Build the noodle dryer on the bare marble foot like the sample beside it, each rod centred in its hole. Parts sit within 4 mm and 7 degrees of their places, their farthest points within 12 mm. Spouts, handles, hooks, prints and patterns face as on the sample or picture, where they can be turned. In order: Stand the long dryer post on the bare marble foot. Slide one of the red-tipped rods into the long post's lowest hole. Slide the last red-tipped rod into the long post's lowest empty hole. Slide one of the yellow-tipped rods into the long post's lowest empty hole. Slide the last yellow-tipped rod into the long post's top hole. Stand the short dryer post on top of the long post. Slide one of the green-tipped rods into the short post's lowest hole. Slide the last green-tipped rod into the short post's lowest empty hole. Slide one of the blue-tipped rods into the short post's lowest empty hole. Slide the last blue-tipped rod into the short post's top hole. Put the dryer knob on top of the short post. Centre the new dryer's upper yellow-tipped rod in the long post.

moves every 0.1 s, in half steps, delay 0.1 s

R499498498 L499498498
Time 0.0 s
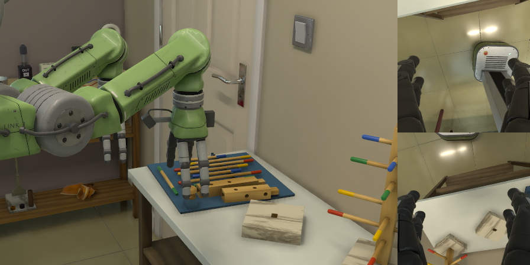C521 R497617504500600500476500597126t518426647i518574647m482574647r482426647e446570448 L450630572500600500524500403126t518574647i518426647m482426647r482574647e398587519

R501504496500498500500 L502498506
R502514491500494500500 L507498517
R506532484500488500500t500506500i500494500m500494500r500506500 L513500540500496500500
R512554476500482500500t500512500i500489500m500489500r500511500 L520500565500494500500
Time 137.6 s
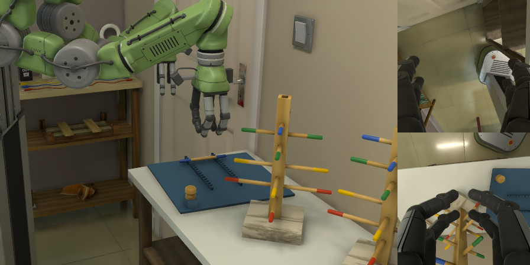C521 R507609546501600500474501597013t518485646i518515647m482515647r482485646e434576548 L477630716500600500514500401126t518574647i518426647m482426647r482574647e428591662

R500572565501550502500e496536514
R513572567501538502500e508530514 Le501502502
R523570568500524500500
R532570568
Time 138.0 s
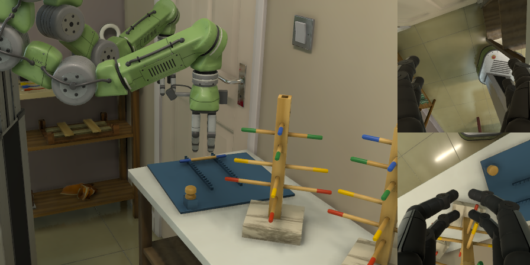C521 R507623558500600499504501600013t518485646i518515647m482515647r482485646e434582550 L477630716500600500513500401126t518574647i518426647m482426647r482574647e428592662

R538568568
R542568567
R545564564
R545560562
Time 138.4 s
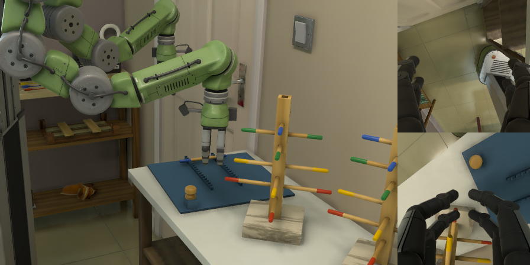C521 R515638573499600499509502600013t518485646i518515647m482515647r482485646e442589555 L477630717500600500514500401126t518574647i518426647m482426647r482574647e428591662

R539548551
R528534534
R515518517
R504506505
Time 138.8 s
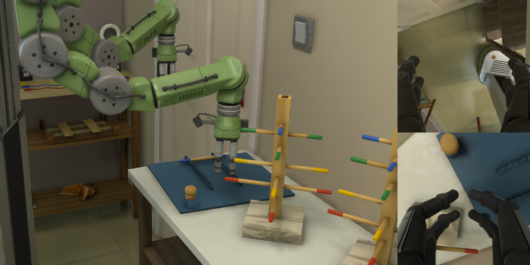C521 R523648584499600499509501600013t518485646i518515647m482515647r482485646e450590560 L477630717500600500514500401126t518574647i518426647m482426647r482574647e428591662

hold
hold
hold
hold
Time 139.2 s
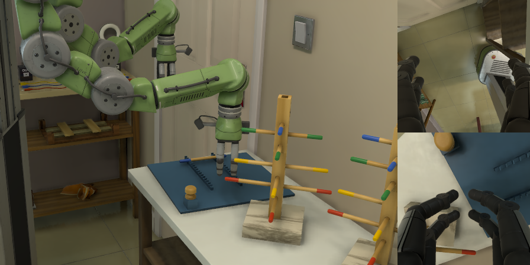C521 R524649585500600499509501600013t518485646i518515647m482515647r482485646e451590560 L477630717500600500514500401126t518574647i518426647m482426647r482574647e428591662

R499498498
hold
R499498498
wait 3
B499502504
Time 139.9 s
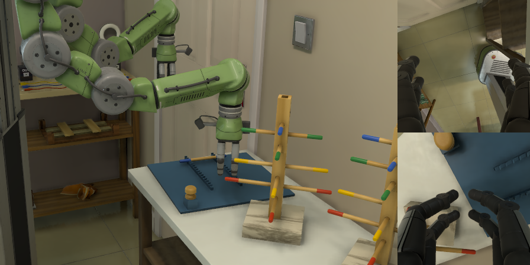C521 R524649585500600499509501600013t518485646i518515647m482515647r482485646e451590560 L477630717500600500514500401126t518574647i518426647m482426647r482574647e428591662

B494508515
R498498499 B488516531
B482524546
B477530558
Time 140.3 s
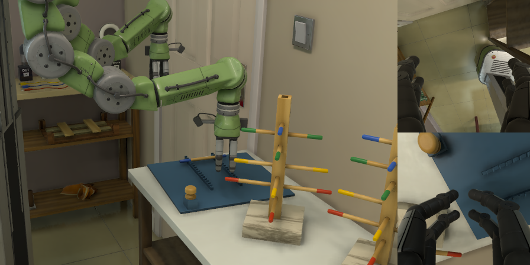C521 R521650600500600500501500600013t518485646i518515647m482515647r482485646e449590571 L464630727500600501521501402126t518574647i518426647m482426647r482574647e418591670

B473534567
B471537571
B471537572
B473534567
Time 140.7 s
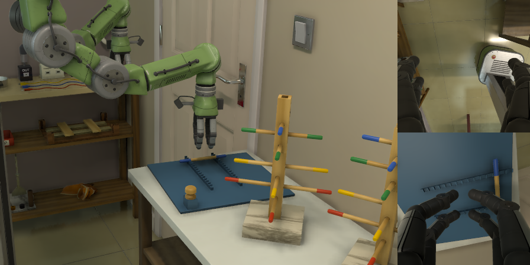C521 R507649637500600499483501599013t518485646i518515647m482515647r482485646e444590590 L428630752500600500538500408126t518574647i518426647m482426647r482574647e398591684

B476529559
B481524548
B487517533
B494508517
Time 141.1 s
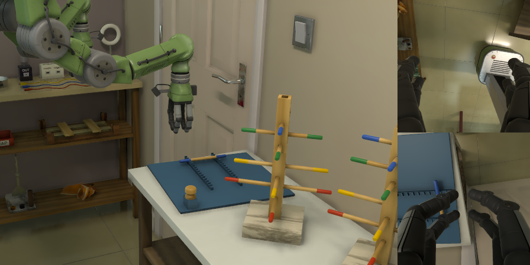C521 R489649666501600499468501595013t518485646i518515647m482515647r482485646e434590612 L392630767500600500553500415126t518574647i518426647m482426647r482574647e372591695

hold
hold
hold
hold
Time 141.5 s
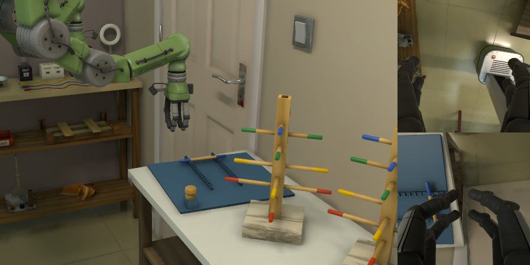C521 R488649668500600499466501594013t518485646i518515647m482515647r482485646e432590615 L390630767500600500554500416126t518574647i518426647m482426647r482574647e368591697

hold
hold
hold
hold
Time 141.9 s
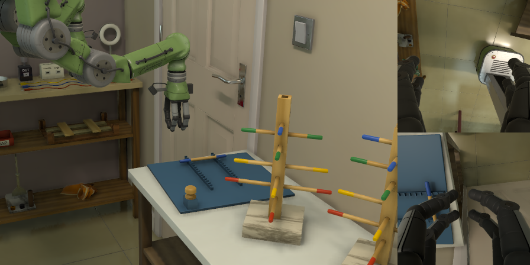C521 R488649668500600499466501594013t518485646i518515647m482515647r482485646e432590615 L389630768500600500554500416126t518574647i518426647m482426647r482574647e368591697

hold
hold
R505504488
R510510476
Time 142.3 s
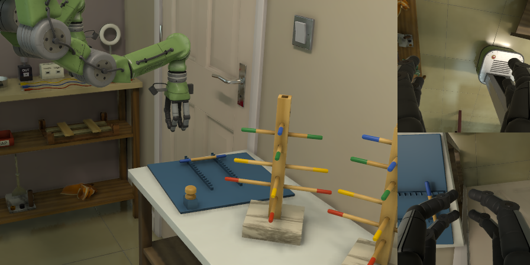C521 R489650667500600499466501594013t518485646i518515647m482515647r482485646e432590615 L389630767500600500554500416126t518574647i518426647m482426647r482574647e368591697

R523520456
R534528438
R542534428
R541534430502500499500
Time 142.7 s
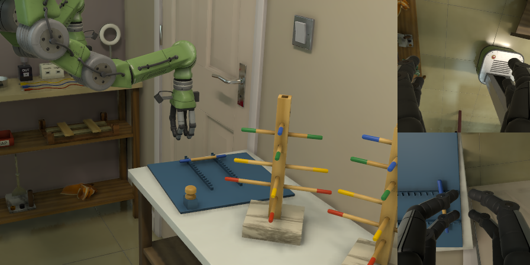C521 R495655656500600500466500594013t518485646i518515647m482515647r482485646e433592610 L389630767500600500554500416126t518574647i518426647m482426647r482574647e368591697

R531526448
R517516466500500500500
R508504483
hold
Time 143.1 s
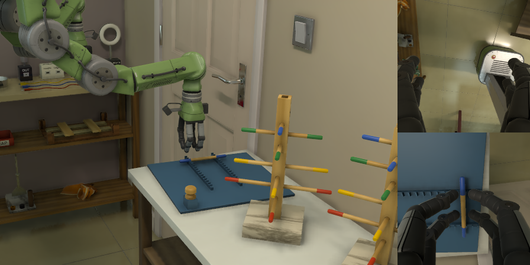C521 R500659649500600500466500594013t518485646i518515647m482515647r482485646e434593608 L389630767500600500554500416126t518574647i518426647m482426647r482574647e368591697

hold
hold
hold
hold
R499506498
